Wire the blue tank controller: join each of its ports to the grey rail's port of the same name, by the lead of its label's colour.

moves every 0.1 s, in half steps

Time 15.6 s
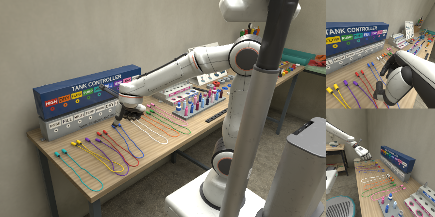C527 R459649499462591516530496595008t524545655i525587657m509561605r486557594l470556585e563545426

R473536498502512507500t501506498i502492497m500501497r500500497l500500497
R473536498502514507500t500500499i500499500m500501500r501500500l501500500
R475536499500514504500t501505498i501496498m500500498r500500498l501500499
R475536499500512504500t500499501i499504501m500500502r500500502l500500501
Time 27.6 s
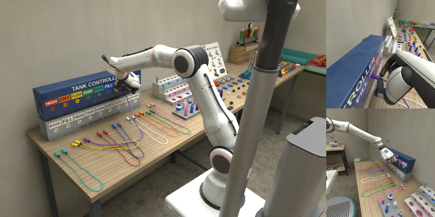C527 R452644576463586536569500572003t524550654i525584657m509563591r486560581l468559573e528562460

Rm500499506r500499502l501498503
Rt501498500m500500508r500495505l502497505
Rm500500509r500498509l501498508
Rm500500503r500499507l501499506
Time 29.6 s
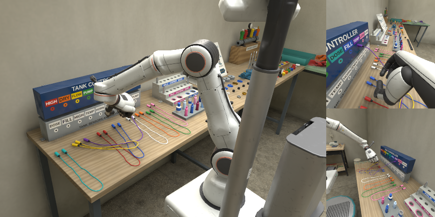C527 R449655526466585539575499567005t524547654i525586657m509562605r486557593l469555585e533553440

R471570442498504499500
R477578466497504501500
R483574487497504501500
R492566499498504499500
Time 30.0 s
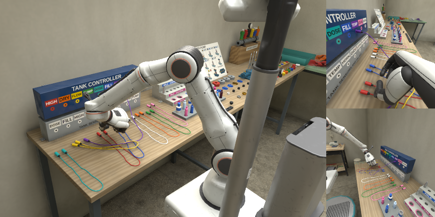C527 R444671520467586540577499564005t525547654i525586657m509562605r486557593l469555585e522559440

R497550503
R499534504
R501516503
hold
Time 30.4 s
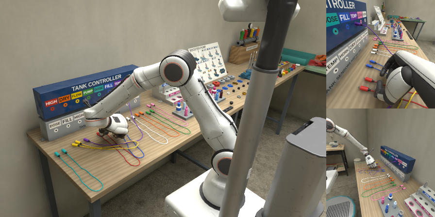C527 R444678521468586540577499563005t525547654i525586657m509562605r486557593l469555585e517562442

hold
hold
R491506512t500499500i500501499
R483514522499498502500
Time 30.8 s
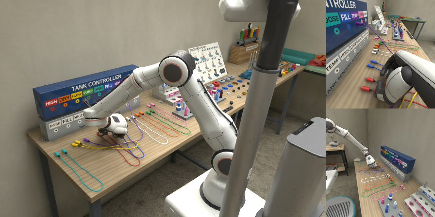C527 R442679522468586540577500563006t524547654i525587657m509562605r486557593l469555585e517563443

R483522523
R487522518
R492520510502498501500
R496516505
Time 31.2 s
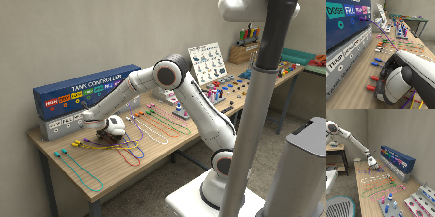C527 R439684526467586540577500564007t524546654i525587656m509562605r486557593l469555585e512567446

R499510502
R498504506
R494506511
R491506514t500498501
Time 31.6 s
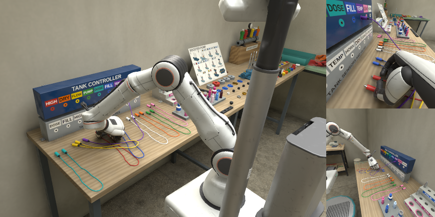C527 R438685528466585540576500565006t525547654i525587656m509562605r486557593l469555585e511568447

R495506509
hold
R502502501t499498502
Ri500501501
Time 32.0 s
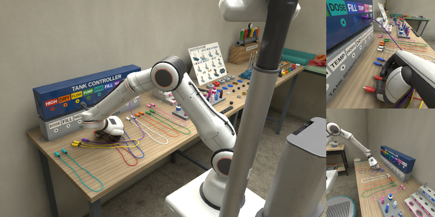C527 R437685528466585540576500565006t525547654i525587656m509562605r486557593l469555585e511569447

hold
Rt499501501i500498500
R503504499t499504500i500495500
hold
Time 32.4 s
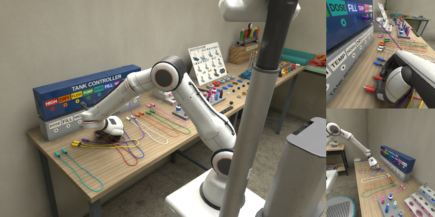C527 R437685528466585540576500565002t525549654i525584656m509562605r486557593l469555585e511569447

R504504500t499504500i500495500
Ri500495500
Rt499498500i500499500
Rt500503498i501495498m500500498r500500499l501500499
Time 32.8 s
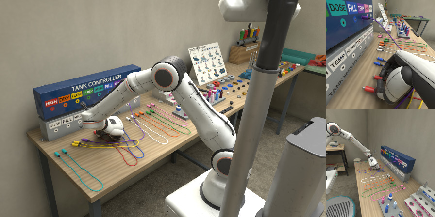C527 R437685528466585540576500565000t525550654i526581656m509562605r486557593l470555585e511569447

Rt501509496i502490495m500499495r500500496l501501496
R503502499t501513495i502487494
R505494498i502488494m500500495r500500496l501501496
R505484498t501512495m500500495r500500496l501501496
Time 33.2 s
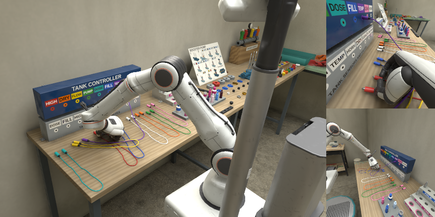C527 R437685528467585540576500565000t525552654i526579656m509561599r486557588l470557580e511569447

R506472496500498500500i502489495m500500496r500501496
R507466494500496500500t500508497i501493497m500500496r500501496l500501497
R496466494500494500500t500505498i501495498m500500496r500501496l500501497
R479470494500494500500m500500496r499501496l500501497
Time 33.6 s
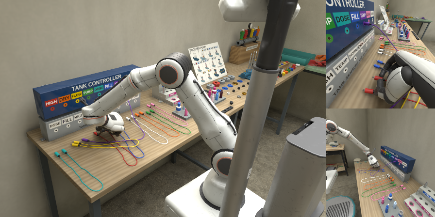C527 R436678527465585539574500567000t524551654i526580657m509561593r486558583l470558575e514566445

R458476493500494500500m500501496r499501496l500501497
R444482490500494500500t501506498r499501497
R433486490500494500500
R433488492500494500500t501507497i501493496m500502499r500502499l500501499
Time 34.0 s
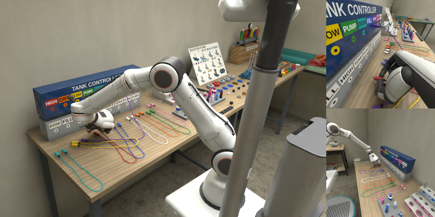C527 R423675525464586537571499570000t524551654i526580657m509562590r486559580l469559573e510569445

R436490499499492502500t501509496i501492495
R447492506499492502500t501510496i502491495r500502499
R461496513t502511495i502490494
R473500515t502512495i502488494
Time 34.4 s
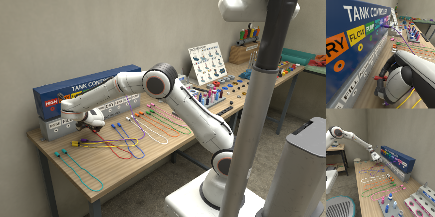C527 R412674526463586535569500573000t524552654i526579656m509564589r486561579l469560572e504575446

R487500512t502511495i502490495
Rt501510495m500500499
Rt501506497i501494497
Rt501505498i501495498
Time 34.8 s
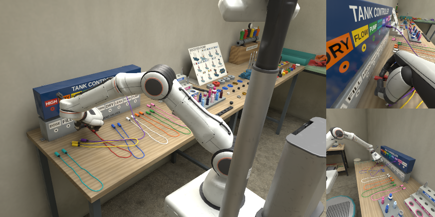C527 R411674527463586535568500573000t524552654i526580657m509564589r486561579l469560572e503577447

hold
R502498501t501507497i501494497m500500501
R495500509502502501500t501510495i501490494l501499500
R487500518502506501500t502511495i502489494
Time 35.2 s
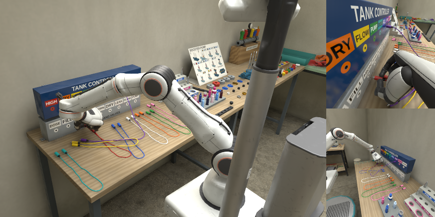C527 R410675529463586536569500572000t524552654i526579656m509564589r486561579l469559572e502578447

R486500520t502512495
R488496515t502513494i502488494
R488494510m500500499
R486492508t502512495i502489495
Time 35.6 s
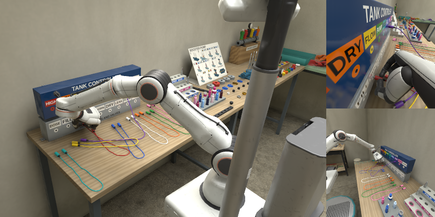C527 R407675532464586537571499571000t524552654i526579656m509564589r486561579l469559572e499582449

R483492511t502514494i502487493
R482494513t503516492i503484491
R488496510t504518491i504481489
Rt505520489i504479487
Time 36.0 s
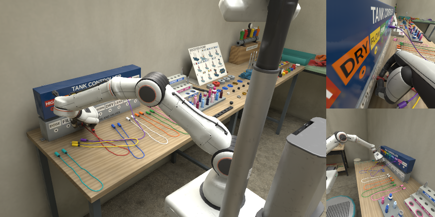C527 R405674533464586537571500571000t522553654i526580657m509564588r486561579l469559572e498585449

Rt506522488i505477486
Rt506523487i505476484
hold
Rt506521489i505478487
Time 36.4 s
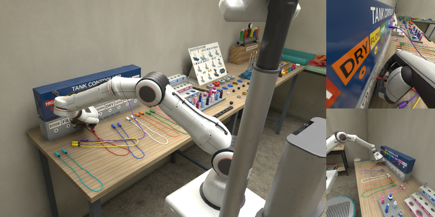C527 R405674533464586537571500571000t522553654i526580657m509564588r486561579l469559572e498585449

R496494500t503510496i502490495
R501494498t500499500i501500500
Ri500501500
R501496498t500498500i500502500
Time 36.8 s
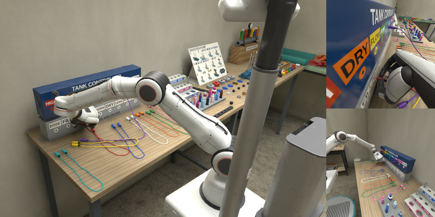C527 R405674533463585537570500571000t522552654i526582657m509564588r486561579l469559572e498584449

R507500494t500497500i499502500
R518504487500498500500t500497500i500502500
R523506485500496500500i500502500
R523506483500496500500i500501499
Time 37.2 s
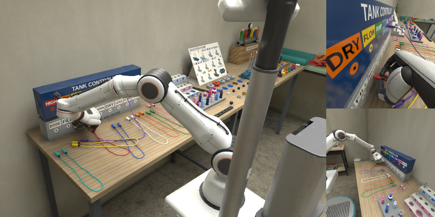C527 R408675530463585536569499572003t522549654i526584657m509564588r486561579l469559572e500581448

R517502489498498499500i500501499m500499503r500499502l500499502
R508500495t502500500m500499508
Rm500499508r500497508l501498507
Rm499500509r500498506l501498505
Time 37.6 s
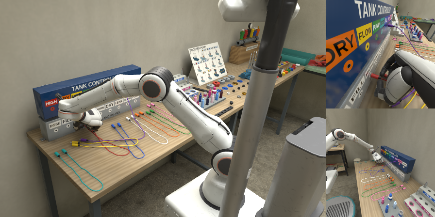C527 R409676529463586535569500573003t524549654i526585657m509563597r486558585l469557577e501579448

Ri500499500m499499510r500498511l501498509
Rt500504500i500495500
hold
Rt500504501i500495500
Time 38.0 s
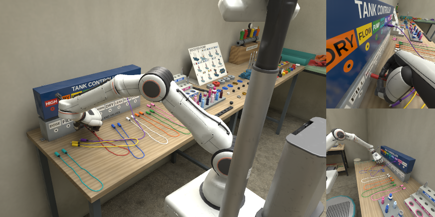C527 R409676529463586535569500573000t524553654i526581657m509561605r486557594l470555584e501579448

Rt501503501i501495500
Rt501503500i501495500
Rt500500499i500498499
R502498501t502510495i502489494m500500498r500500497l501500498
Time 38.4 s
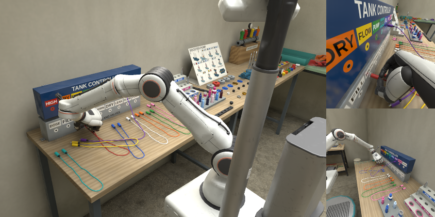C527 R409676529463586535569500573000t524554655i526578657m509561605r486557594l470556584e501579448

Rt503519489i504481488m500500495r500500496l501501496
Rt504525486i505477485r500500496
Rm500500495r500500496l501501496
Rm500500496r500500496l501501497
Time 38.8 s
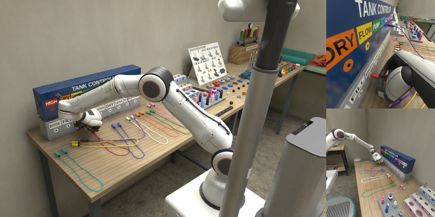C527 R409676529463586535569500573000t524555654i526577656m509562599r486557588l470557579e501579448

Rt503522488i504480487m500500496r500501496l501501497
Rt503518491i504484491m500500496r500501496l500501497
R502494501t502513493i502487493m500500496r500501496l500500497
R499492502t502512494i502489494m500500496r499501496l500501497
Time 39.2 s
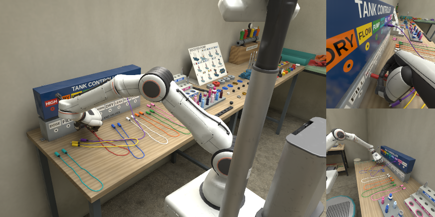C527 R409676529463586535569500573000t524555655i526577656m509562594r486558583l470558575e501579448

R494492504t503514492i503486492m500500496r499501496l500501497
R490492505t503517491i503484491m500501497
R486492508t504519490i504481489m500502498r500502498l500501498
R484492509501498503500t504521488i503478486m500502498
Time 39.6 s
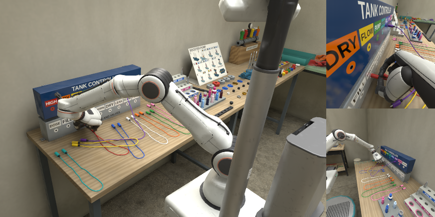C527 R408676530463586535569500572000t523556654i528578657m509563590r486559580l469559572e500581448

R486492508t504524486i502476484r500502499
hold
R490494505
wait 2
R495494502t506522488i505477486
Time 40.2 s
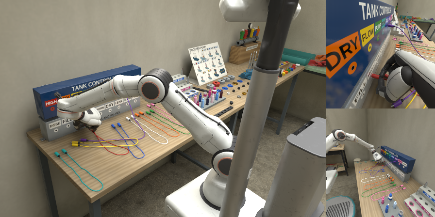C527 R408675530463586536569500572000t522556654i526578657m509564589r486561579l469560572e500581448

R499494497t505518490i504481489r499501499
R500494496t504513493i503485492m500501499r499502498l500500499
R502494494t503509495i502489494
R502494494t503506497i502492496r500501499
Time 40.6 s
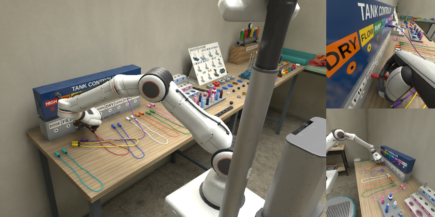C527 R408675530462586536569500573000t523556654i526578657m509565588r485562578l468560571e501580448

Rt502505498i501494497l501500501
Rt502504498m500499501r500500501
Ri501495498m500499502r500499502
Rt501503499i501495498m500499502l501499502
Rt501501499i500498498m500500503r500499502l501498503
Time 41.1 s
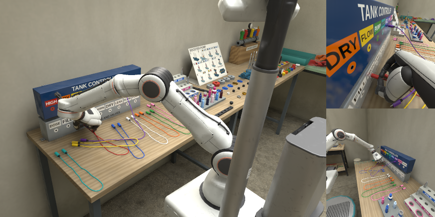C527 R408675529462586535569500573000t524555655i526578658m509564589r486561580l469559572e501580448

Rt501496500i500503499m500497510r500497509l501498504
Rt500493500i499507499m500498514r500497511l501497510
Rt500493500i499506499r500498506
Rt500496500i499504500m500501506r500500503
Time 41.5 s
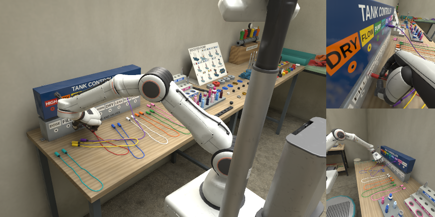C527 R408675529462586535568500573003t524549655i525585657m509561603r486558590l470556582e501580448

Ri500501500m500501503r500500503l500500503
hold
hold
Rr500499501l501500500
R503496499
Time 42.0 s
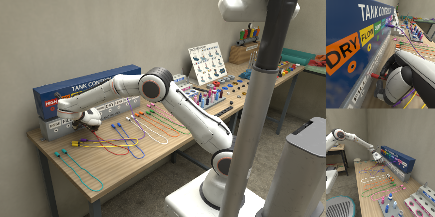C527 R408675529462586535568500573006t524547655i525586657m509562605r486557593l469556585e501580448

R508488495
R512480490500498500500
R521476484500494500500
R527480478500488500500
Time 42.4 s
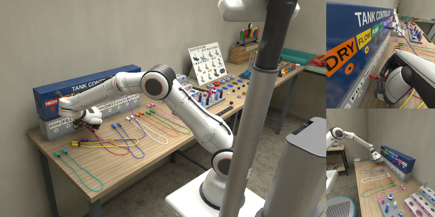C527 R410672527462586535567500574006t524547655i525586657m509562605r486557594l470556585e504576446

R535492468500478500500
R538504461500472500500
R542514458500470500500
R542518458500470500500
